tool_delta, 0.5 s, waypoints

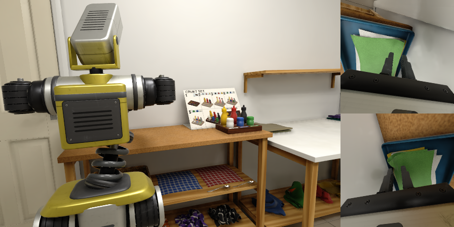R -366 235 1243, -21 90 38, 25 43 -87, 20. L -554 237 1194, -1 90 44, -25 -43 87, 20. Base. Camera 301, -1 15 99, 100 4 0

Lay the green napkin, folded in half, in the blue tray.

R491520430476499502500 L492481429524501497500 B500500500
